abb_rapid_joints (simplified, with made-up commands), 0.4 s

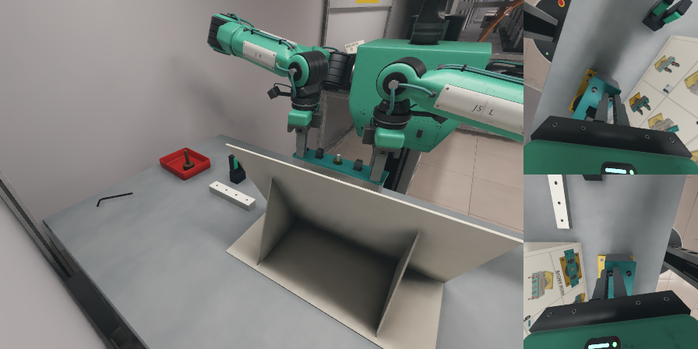R joints 117 44 -107 125 107 -81 155, 451 -164 151, 0 0 -100, -98 -20 0, 10. L joints 93 25 -80 116 97 -99 -158, 452 32 151, 0 0 -100, 94 34 0, 10. Torso joints 569. Base. Camera 992 121 474, -66 -51 -55, -60 80 -2
T_ROB_R: MoveAbsJ [117.3,44.0,-107.1,124.5,107.1,-81.5,154.7], v10, fine, tool0;
T_ROB_R: g_MoveTo 9.9;
T_ROB_L: MoveAbsJ [92.9,24.6,-80.0,116.1,97.1,-98.7,-157.9], v10, fine, tool0;
T_ROB_L: g_MoveTo 9.9;
Set_torso [569.4];
Set_base [0.0,0.0,0.0];

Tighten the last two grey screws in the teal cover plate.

T_ROB_R: MoveAbsJ [116.9,44.2,-106.9,124.6,107.0,-81.6,152.7], v10, fine, tool0;
T_ROB_R: g_MoveTo 23.7;
T_ROB_L: MoveAbsJ [93.0,24.6,-80.1,116.1,97.1,-98.7,-155.4], v10, fine, tool0;
T_ROB_L: g_MoveTo 23.8;
